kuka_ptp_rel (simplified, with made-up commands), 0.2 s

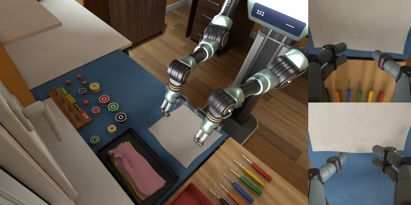R joints 43 -15 53 -11 -97 9, 620 -103 82, 0 0 -100, 100 0 0, 43, tips 0 -31 146, 12 30 147, -12 30 146. L joints 45 -15 51 -11 -96 10, 622 93 84, 0 0 -100, -100 0 0, 43, tips 0 31 145, 12 -30 147, -12 -30 146. Torso joints 705. Base. Camera 1108 242 837, -46 -44 -77, -73 68 5

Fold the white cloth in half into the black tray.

R: PTP_REL {A1 -0.10, A2 0.25, A3 -3.31, A4 0.21, A5 3.40, A6 0.45}
R: GRIP(35.0)
R: SET_thumb({thumb_x 0.0, thumb_y 7.3, thumb_z -1.9})
R: SET_index({index_x 0.0, index_y -5.1, index_z -0.9})
R: SET_middle({middle_x 0.0, middle_y -5.0, middle_z -0.9})
L: PTP_REL {A1 1.03, A2 0.55, A3 -5.20, A4 0.61, A5 4.19, A6 0.58}
L: GRIP(35.1)
L: SET_thumb({thumb_x 0.0, thumb_y -7.3, thumb_z -1.9})
L: SET_index({index_x 0.0, index_y 5.1, index_z -0.9})
L: SET_middle({middle_x 0.0, middle_y 5.0, middle_z -0.9})
